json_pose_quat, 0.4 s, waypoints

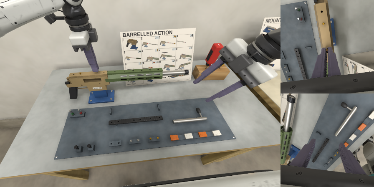R 400 -264 1022, 16 34 -93, -91 -32 -28, 66. L 579 146 1011, 0 0 -100, 100 0 0, 5. Base. Head -6 51. Camera 146 -8 1343, 63 -7 -78, -10 -99 0
{"right": {"position": [0.400, -0.264, 1.022], "rotation": [0.191, -0.813, 0.550, 0.031], "gripper": 0.066}, "left": {"position": [0.579, 0.146, 1.011], "rotation": [0.001, -0.707, -0.707, 0.000], "gripper": 0.005}, "base": [0.000, 0.000, 0.000], "head": [-0.103, 0.888]}

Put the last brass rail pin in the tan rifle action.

{"right": {"position": [0.399, -0.265, 1.023]}, "left": {"position": [0.580, 0.146, 1.008], "rotation": [0.000, -0.707, -0.707, -0.001], "gripper": 0.000}}
